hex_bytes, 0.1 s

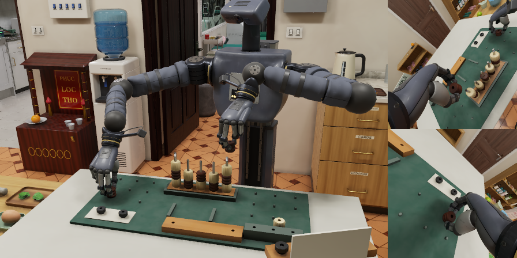R -280 594 1061, -1 100 0, -24 0 -97, 25, tips 16 26 125, 24 66 125, 7 66 126, -10 43 56, -22 42 51. L 102 430 1040, 0 100 0, 63 0 77, 25, tips 15 -25 124, 24 -65 126, 6 -64 125, -10 -41 57, -21 -41 52. Base. Camera 630, -1 35 94, 100 2 0

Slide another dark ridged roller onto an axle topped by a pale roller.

800800800800800800E468008008008008008008008008008008008008008008008C87DD7E47FF8077ECE4F800800800800800800800800800800800800800800800800800800
